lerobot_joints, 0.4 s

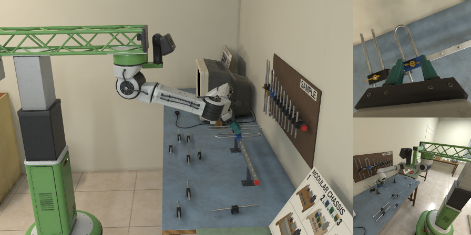R joints 12 73 -91 91 -142 89 89, 856 266 147, 56 -10 -82, -17 -99 1, 44. Torso joints 470. Base. Camera 540 -1680 978, -1 93 -36, 100 0 -2
{"j1.pos": 12.1, "j2.pos": 73.1, "j3.pos": -90.9, "j4.pos": 91.0, "j5.pos": -142.0, "j6.pos": 89.2, "j7.pos": 89.2, "grip.pos": 47, "t1.pos": 470.2, "forward.pos": 0.0, "left.pos": 0.0, "turn_left.pos": 0.0}

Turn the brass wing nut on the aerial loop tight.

{"j1.pos": 11.8, "j2.pos": 72.1, "j3.pos": -84.2, "j4.pos": 80.0, "j5.pos": -125.9, "j6.pos": 88.3, "j7.pos": 76.5, "grip.pos": 47, "t1.pos": 470.3, "forward.pos": 0.0, "left.pos": 0.0, "turn_left.pos": 0.0}
